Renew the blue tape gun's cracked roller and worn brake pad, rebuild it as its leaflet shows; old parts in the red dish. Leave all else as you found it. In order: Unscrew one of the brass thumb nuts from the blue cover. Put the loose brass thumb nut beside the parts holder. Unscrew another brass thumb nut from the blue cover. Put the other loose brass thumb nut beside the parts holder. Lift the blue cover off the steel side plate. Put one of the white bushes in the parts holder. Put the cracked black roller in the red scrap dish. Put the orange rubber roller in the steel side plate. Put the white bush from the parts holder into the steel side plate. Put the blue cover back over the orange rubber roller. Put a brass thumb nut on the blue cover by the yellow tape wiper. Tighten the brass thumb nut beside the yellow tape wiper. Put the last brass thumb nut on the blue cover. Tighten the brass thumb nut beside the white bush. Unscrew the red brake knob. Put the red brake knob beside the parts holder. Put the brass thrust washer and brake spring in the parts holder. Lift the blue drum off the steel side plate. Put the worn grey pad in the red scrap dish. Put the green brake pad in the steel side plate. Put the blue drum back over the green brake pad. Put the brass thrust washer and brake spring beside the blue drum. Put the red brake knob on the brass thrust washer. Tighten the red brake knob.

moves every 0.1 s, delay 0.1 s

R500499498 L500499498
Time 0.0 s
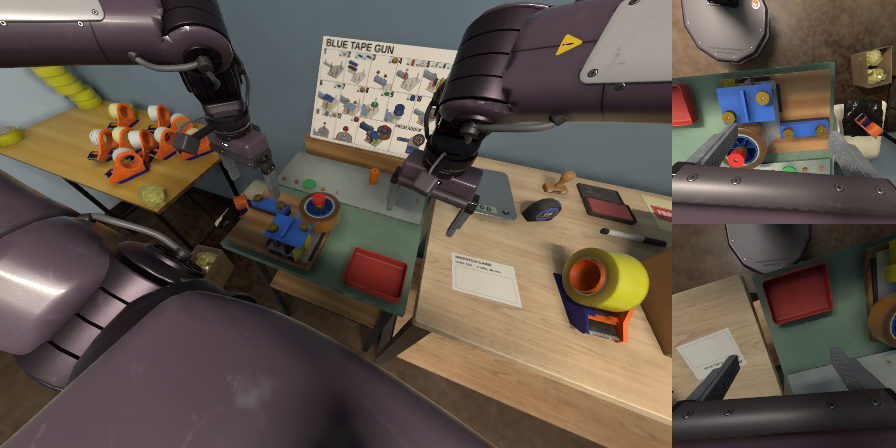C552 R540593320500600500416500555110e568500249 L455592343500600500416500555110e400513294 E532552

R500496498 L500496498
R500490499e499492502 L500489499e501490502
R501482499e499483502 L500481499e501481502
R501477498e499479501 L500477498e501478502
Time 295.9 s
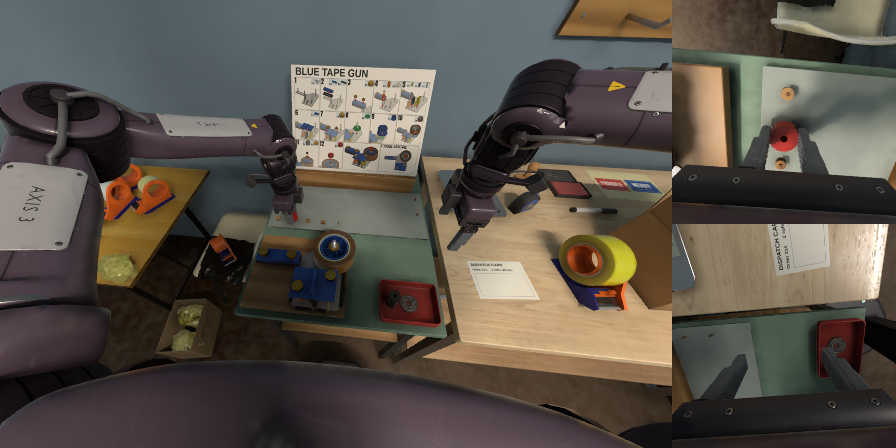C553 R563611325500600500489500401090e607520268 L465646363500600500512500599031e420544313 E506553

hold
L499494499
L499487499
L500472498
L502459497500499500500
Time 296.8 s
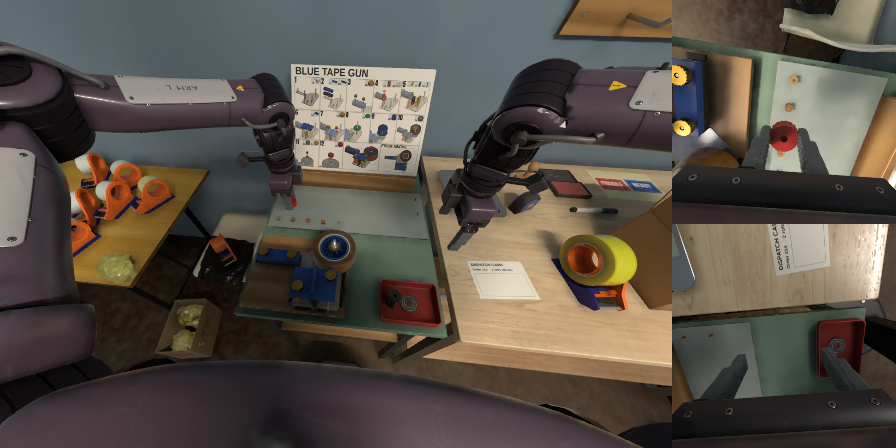C553 R563611325500600500489500401090e607520268 L468624360500600501502499600031e417533309 E506553

L536484461499468500500e514483497
L538494458499466500500e516488500
L539498457499465500500e518493503
L538500459500466500500e519499506
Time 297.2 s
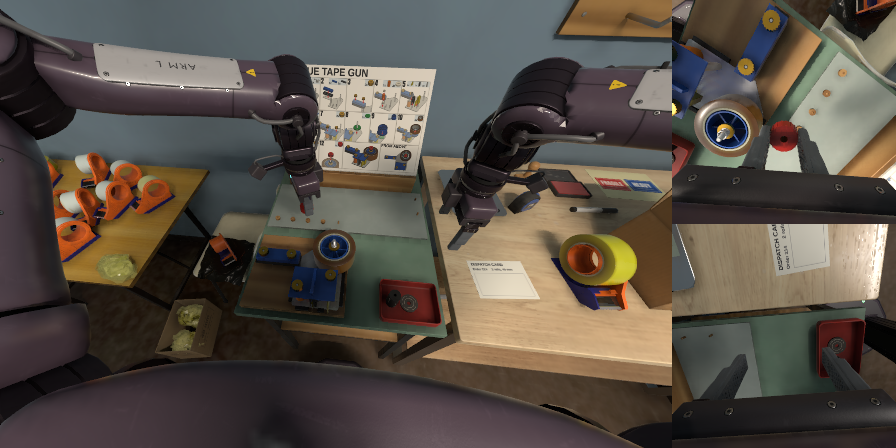C553 R563610325500600500489500401090e607520268 L482615344500600500457500590031e421525307 E506553

L532502465500471500500e518500505
L524504473500477499500e517497502
L513509484499487499500e511500502
L504512493499495499500
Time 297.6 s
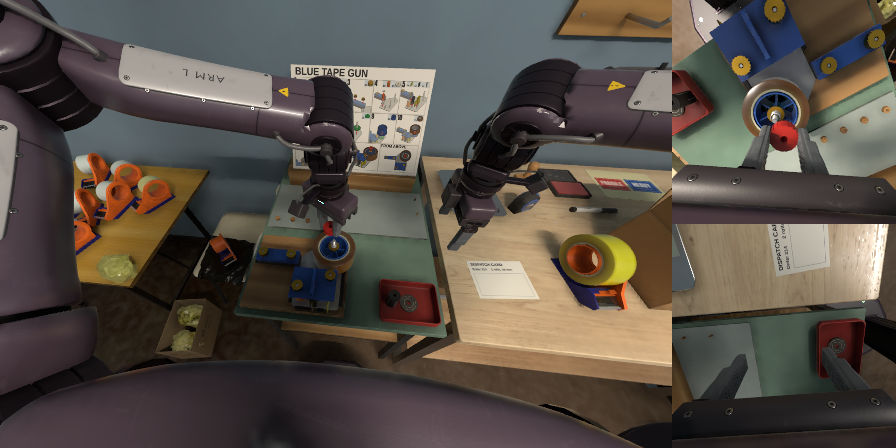C553 R563611325500600500489500401090e606520268 L497616329499600501423499563031e429523308 E506553

L499508498
hold
L499500499
hold
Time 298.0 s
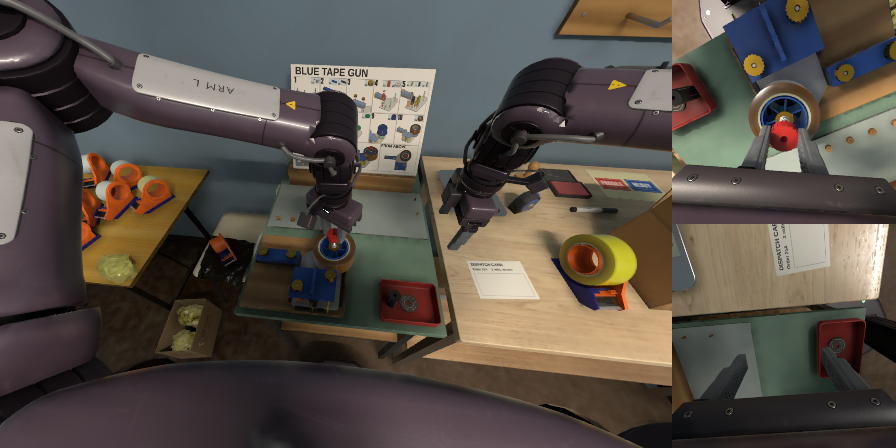C553 R563611325500600500489500401090e607520268 L498620327500600500420500560031e430524309 E506553

hold
hold
hold
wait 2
L498504499
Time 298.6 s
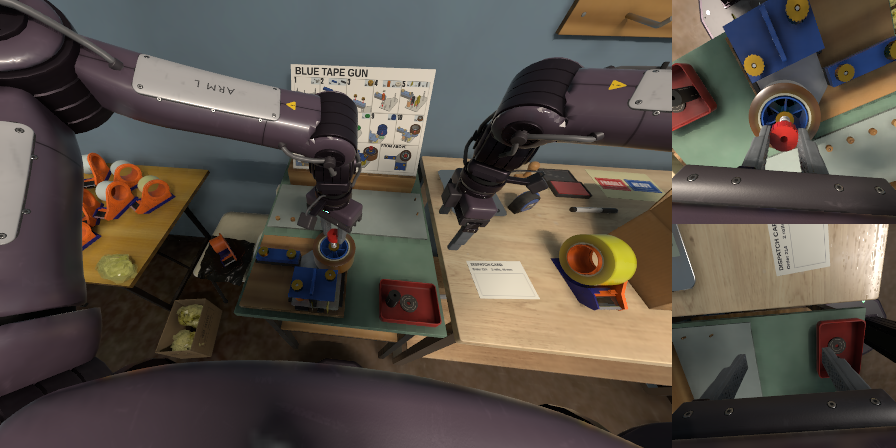C553 R563611325500600500489500401090e607520268 L498620327500600500420500560031e430525309 E506553

L498509498
L499510498
L499508499
L499504499
